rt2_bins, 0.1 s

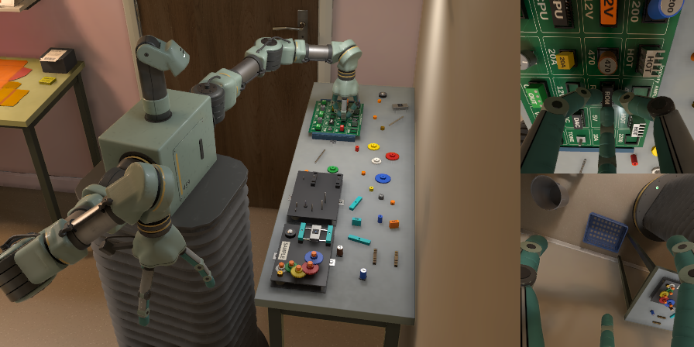R 285 -443 321, 0 0 -100, 0 100 0, 142, tips 0 -82 147, 71 41 147, -71 41 147. L 304 736 36, -1 -3 -100, 75 66 -2, 13, tips 0 15 146, 14 -7 146, -11 -6 146. Base. Camera 788 -1107 1164, -33 74 -59, 92 38 -4

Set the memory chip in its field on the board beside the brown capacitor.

0 128 128 128 128 128 128 0 128 128 128 128 128 128 128 128 128 128 128 128 128 128 128 254 128 129 128 129 127 128 127 127 128 128 128 128
